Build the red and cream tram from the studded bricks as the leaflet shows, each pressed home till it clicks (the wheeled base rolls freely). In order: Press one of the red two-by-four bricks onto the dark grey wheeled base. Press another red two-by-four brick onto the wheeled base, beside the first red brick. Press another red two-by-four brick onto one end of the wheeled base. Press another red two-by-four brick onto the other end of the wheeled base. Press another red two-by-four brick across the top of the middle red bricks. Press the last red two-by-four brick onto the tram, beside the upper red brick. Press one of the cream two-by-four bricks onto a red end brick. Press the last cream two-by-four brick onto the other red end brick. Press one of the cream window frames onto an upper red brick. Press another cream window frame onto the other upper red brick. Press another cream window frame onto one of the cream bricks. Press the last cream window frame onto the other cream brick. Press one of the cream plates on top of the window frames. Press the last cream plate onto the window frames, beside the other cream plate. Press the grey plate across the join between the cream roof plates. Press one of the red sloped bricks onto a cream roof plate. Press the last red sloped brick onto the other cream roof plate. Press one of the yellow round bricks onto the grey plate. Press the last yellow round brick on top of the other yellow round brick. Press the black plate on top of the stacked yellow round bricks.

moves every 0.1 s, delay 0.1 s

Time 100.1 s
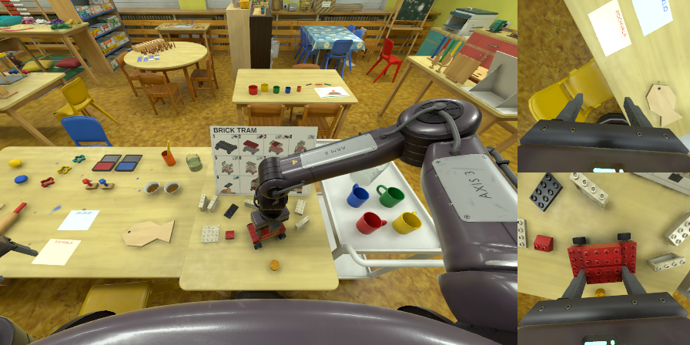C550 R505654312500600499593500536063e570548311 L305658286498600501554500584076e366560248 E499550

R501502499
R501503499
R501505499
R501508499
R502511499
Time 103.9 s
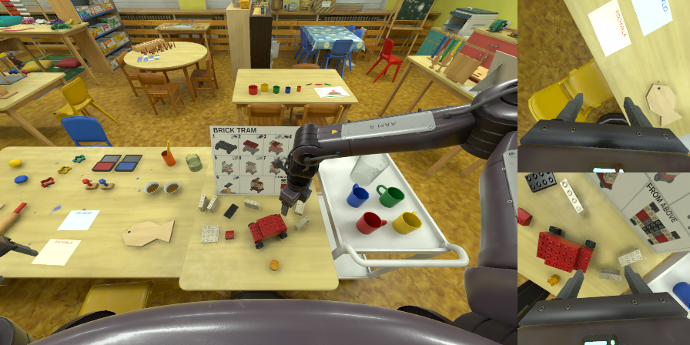C550 R528642331500600499564501577076e586537303 L305657286498600501554500584076e366560248 E499550

R528507523500482500500
R523508518500485500500
R517509513501489500500e505510500
R510509506501494500500e504512501
R505507502500497500500
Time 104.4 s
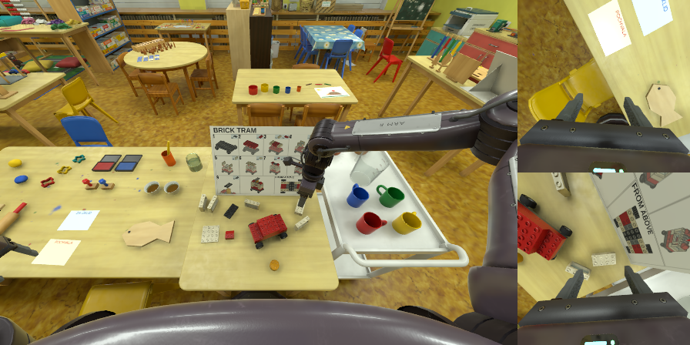C550 R541648342500600500539500592076e590540301 L305658286498600501554500584076e366560248 E499550

R502503501
hold
hold
hold
hold
B500500495
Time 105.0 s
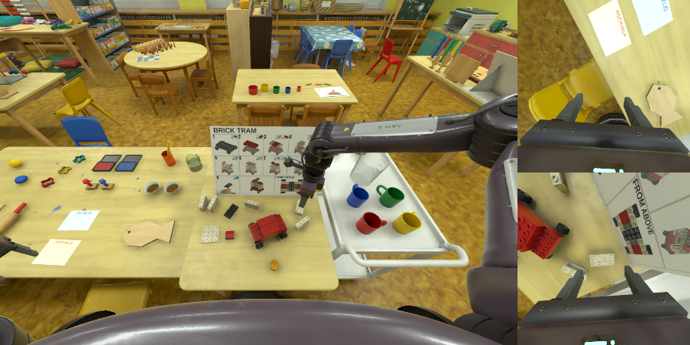C550 R541649343500600499538501592076e590540302 L305658286498600501554500584076e366560248 E499550

B500500486
B501501475
B501501466
B501501457
B502501449
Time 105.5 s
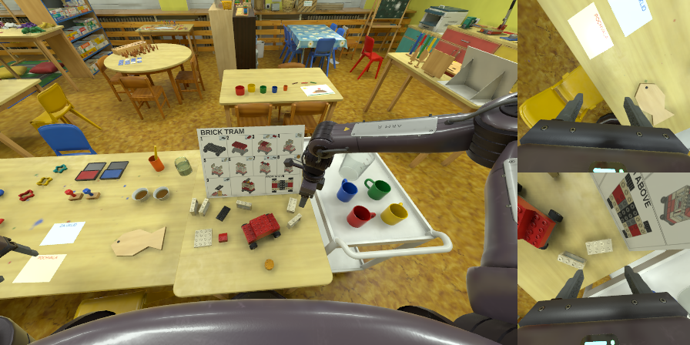C550 R541649343500600499538501592076e589540303 L305658286498600501554500584076e366560246 E499550

B502501442
B502501436
B502501431
B502502427
B502502425
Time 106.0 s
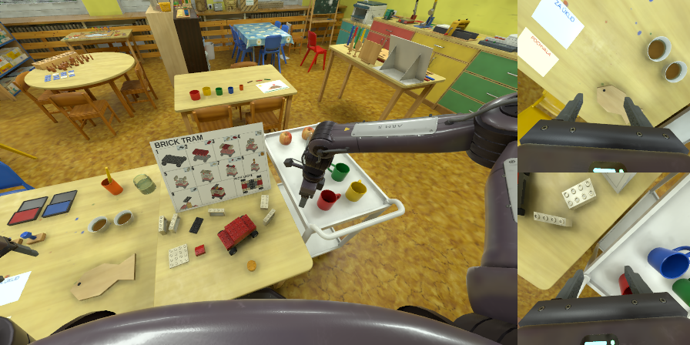C551 R541649343500600499538501592076e590540301 L305658286498600501554500584076e366560248 E499550

B502501423
B502501422
B502502422
B503502424
B503501428
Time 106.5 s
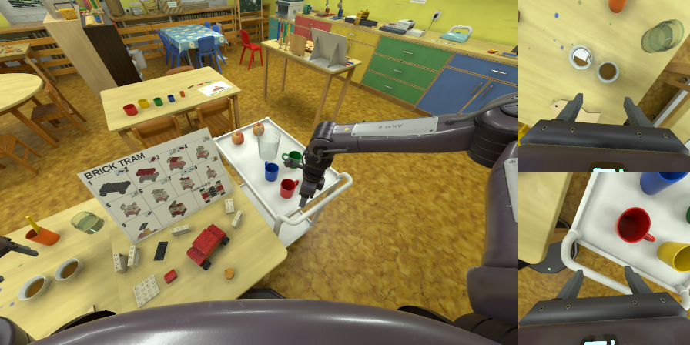C551 R541649343500600499538501592076e587540304 L305658286498600501554500584076e365560244 E499550

B502501433
B501501438
B501501444
B501501452
B501501460
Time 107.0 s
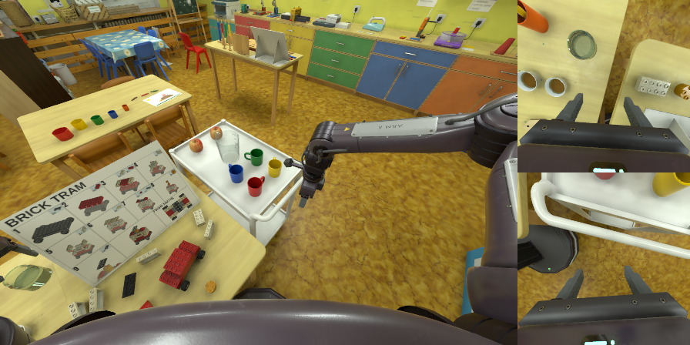C550 R541649342500600499538501592076e588540303 L305658286498600501554500584076e365560246 E499550

B501501468
B501501478
B501500488
hold
hold
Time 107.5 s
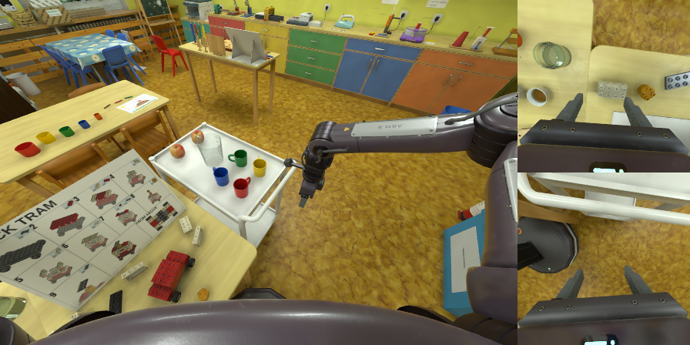C551 R541649342500600499538501592076e590540302 L305658285498600501554500584076e366560248 E499550

hold
hold
hold
hold
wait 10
L503503506500501500500
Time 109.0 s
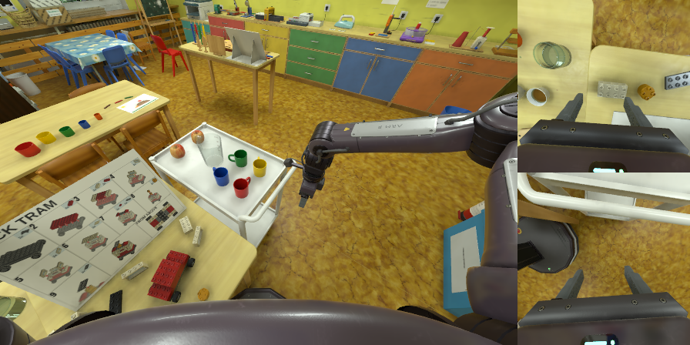C550 R541649343500600499538501592076e590540302 L305658286498600501554500584076e366560248 E499550

L504508512
L505516511500501500500
L504521506500501500500
L502518502
L501511500
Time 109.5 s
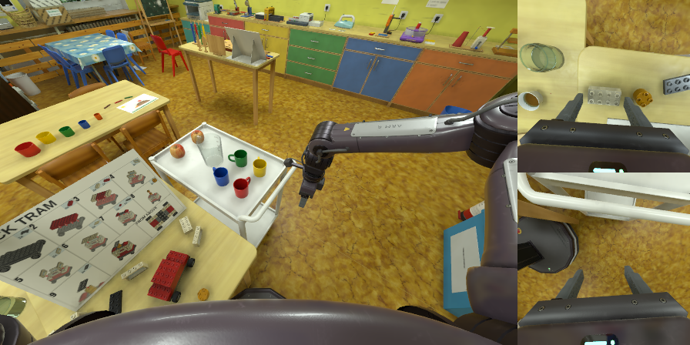C551 R541649343500600499538501592076e590540301 L306665290499600501556500583076e368565255 E499550

L502504499
hold
hold
hold
L501499499500500500460
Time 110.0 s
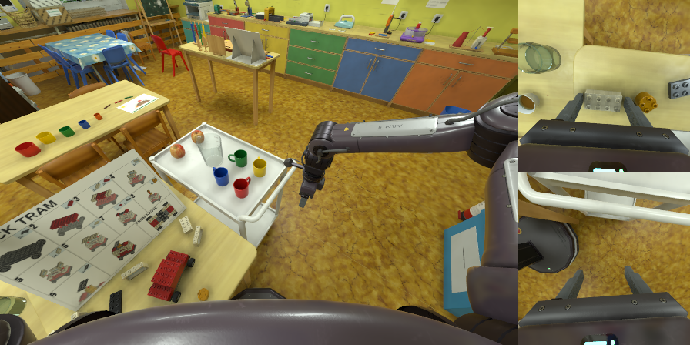C550 R541649343500600499538501592076e590540302 L306668291498600501556500583076e369567257 E499550

L501499499500500500460
L502498499500500500460
hold
L502499498500500500460
L502499498500500500490
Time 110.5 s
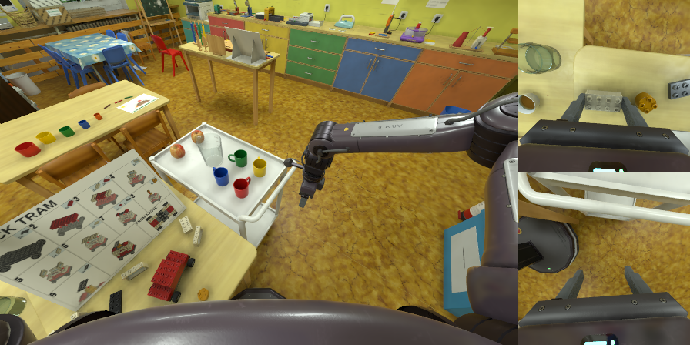C551 R541649342500600499538501592076e590540302 L306668291499600501556500583063e369568258 E499550

L502498499500500500490
L502495499500500500490
L502491499
L502484498
L502478498
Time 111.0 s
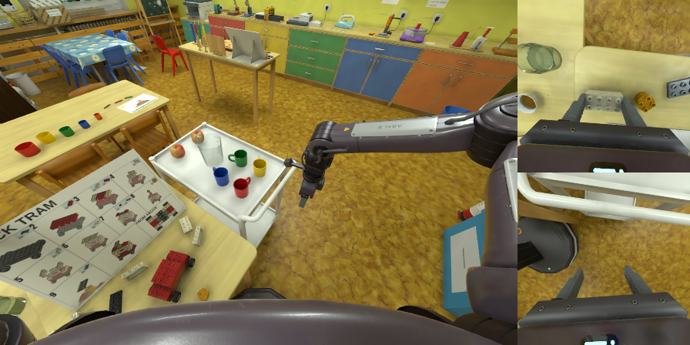C551 R541649342500600499538501592076e590540301 L306666291499600501556500583063e369567257 E499550

L502478499
L502482499
L502487499
L502492499
hold
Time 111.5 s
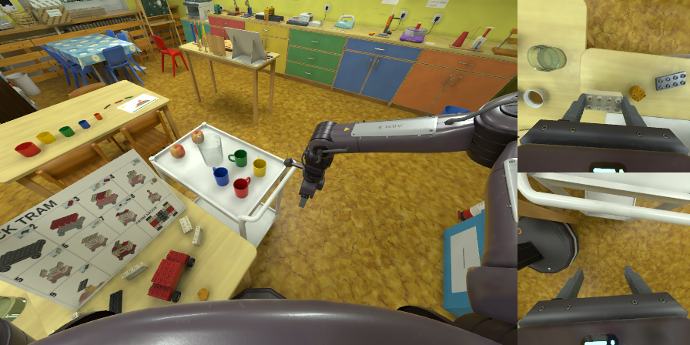C550 R541649343500600499538501592076e590540302 L306656291499600501556500583063e367561253 E499550

hold
hold
B500500502
B500500509
B499499519
B499499529
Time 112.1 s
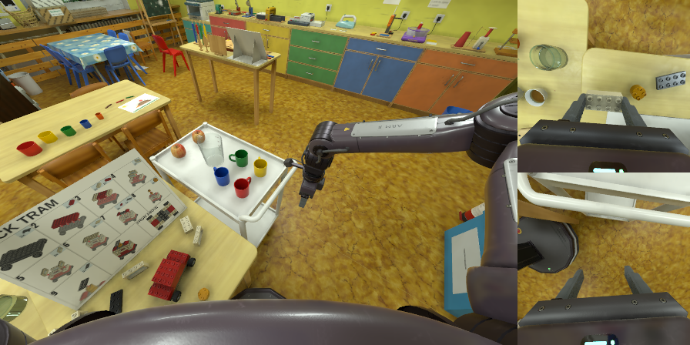C551 R541649342500600499538501592076e590540301 L306656291499600500556500583063e367561253 E499550

L501498498501500500500 B499499538
B499499547
B498498554
L502499499 B498498561
B498498567
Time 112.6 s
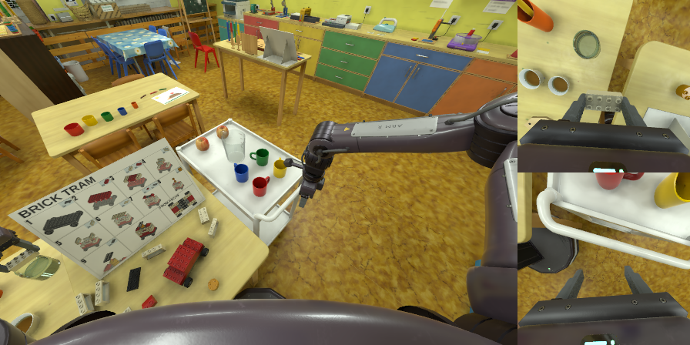C551 R541649342500600499538501592076e590540301 L306656290499600501556500583063e367561252 E499550

B498498571
B498498574
B498498577
B498498578
B498498578
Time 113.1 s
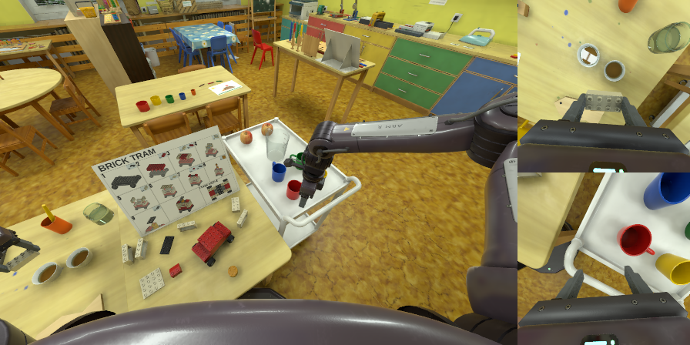C551 R541649342500600499538501592076e590540301 L306656290499600501556500583063e367561252 E499550

B498497576
B498497574
B498498569
B498499564
B498498558
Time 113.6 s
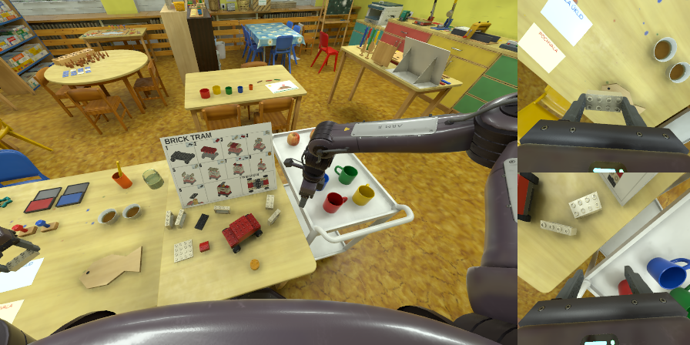C550 R541649343500600499538501592076e590540302 L306656291499600501556500583063e367561252 E499550

B499498550
B499499542
B499499533
B499499524
B500500515
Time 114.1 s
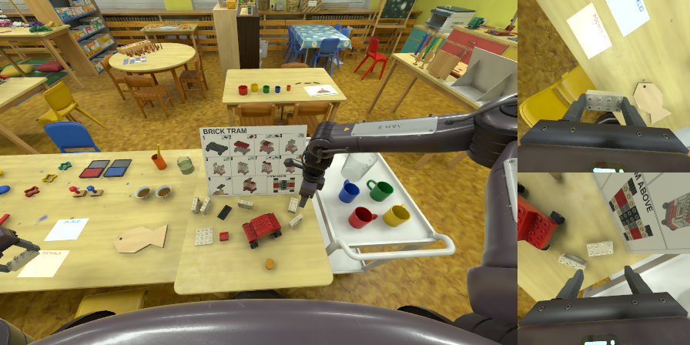C550 R541649343500600499538501592076e590540302 L306656291499600501556500583063e367561252 E499550

hold
hold
hold
hold
hold
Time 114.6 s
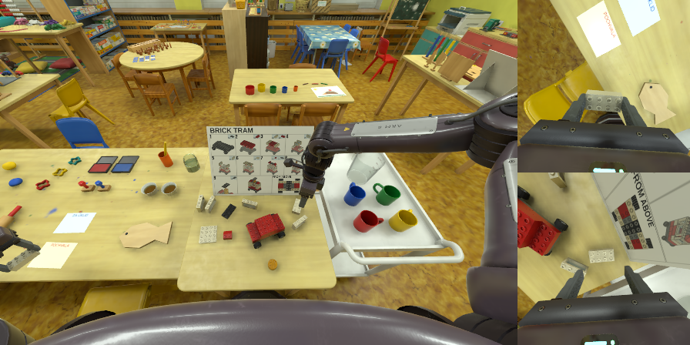C551 R541649342500600499538501592076e590540301 L306656291499600501556500583063e367561252 E499550

hold
hold
hold
R500503499 L509498500500499500500
R499508500 L518498501500497500500
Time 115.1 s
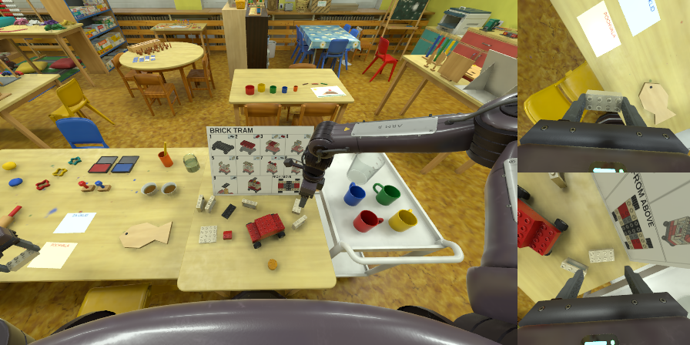C551 R541649342500600499538501592076e590541302 L307656291499600501555500583063e366560250 E499550

R498514500 L530497502500496500500
R497519500 L542496503500494500500
R497519500501499500500 L550495504500493500500
R498516501 L553495505500492500500
R498511500 L555496506500492499500
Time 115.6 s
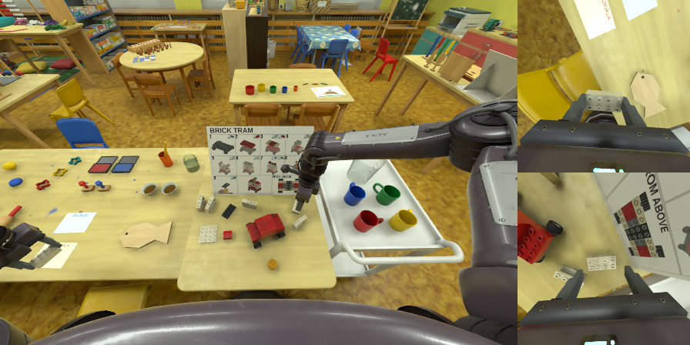C550 R539658343500600500537500593076e586546305 L330654293498600501545500589063e365553234 E499550

R499506500 L555497506500492499500
L554497506500492499500
R501500499 L554496505500492500500
L554496505500492500500
L554496506500492500500
